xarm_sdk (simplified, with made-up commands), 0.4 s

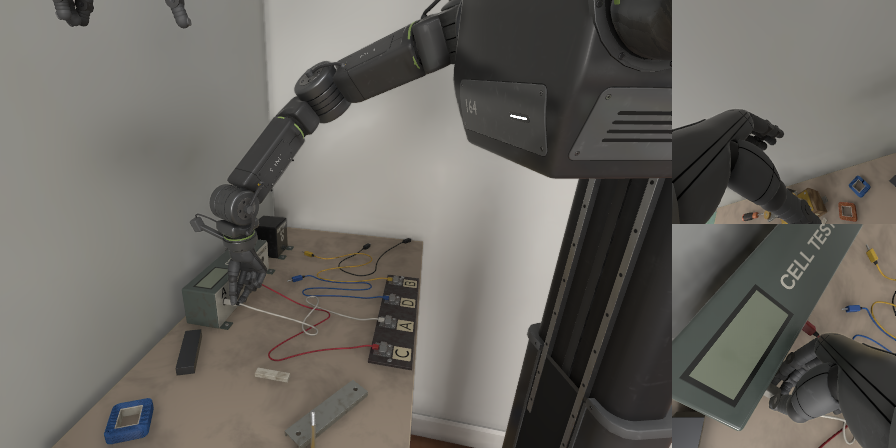R 476 -244 52, 22 49 -84, -37 -76 -54, 3, tips 11 30 104, 22 46 106, 6 46 105, -9 36 47, -18 35 43. L 503 -13 534, 0 0 -100, -100 0 0, 81, tips 13 10 103, 18 -89 104, 3 -90 105, -11 -90 102, -24 -88 86. Base. Camera 336 434 487, -8 -92 -37, -100 9 1
right.set_servo_cartesian([475.5, -243.6, 51.6, -147.6, 1.1, -25.5])
right.set_gripper_position(34)
right.move_thumb(10.5, 30.3, 104.3)
right.move_index(22.3, 46.5, 105.8)
right.move_middle(6.3, 45.6, 104.6)
right.move_ring(-8.9, 35.7, 47.0)
right.move_little(-18.4, 35.5, 42.7)
left.set_servo_cartesian([503.1, -12.9, 533.6, -179.8, 0.0, -90.0])
left.set_gripper_position(850)
left.move_thumb(12.6, 10.3, 103.3)
left.move_index(17.7, -89.1, 104.2)
left.move_middle(3.3, -89.6, 105.2)
left.move_ring(-10.5, -90.1, 102.1)
left.move_little(-23.7, -87.9, 85.7)
base.move(0.0, 0.0, 0.0)

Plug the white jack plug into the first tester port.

right.set_servo_cartesian([479.1, -243.9, 50.3, -147.4, 0.6, -25.6])
right.set_gripper_position(0)
right.move_thumb(16.4, 59.8, 89.5)
right.move_index(16.0, 30.7, 98.6)
right.move_middle(3.7, 32.1, 97.4)
right.move_ring(-8.6, 35.5, 47.4)
right.move_little(-18.0, 35.5, 42.6)
left.set_servo_cartesian([511.6, -14.5, 530.3, -180.2, 0.1, -90.0])
base.move(0.7, -0.2, 0.1)
